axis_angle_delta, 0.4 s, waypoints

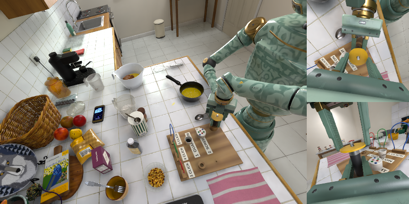R 467 127 75, 56 83 0, 83 -56 0, 23. L 461 118 133, 0 1 -100, -76 65 0, 52. Base. Camera 761 453 736, -3 -66 -75, -96 22 -16

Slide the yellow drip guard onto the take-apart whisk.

right position: 0.0 0.0 0.0; gripper: 0.0
left position: -0.1 0.0 -0.1; gripper: 6.6
base: 0.0 0.0 0.0
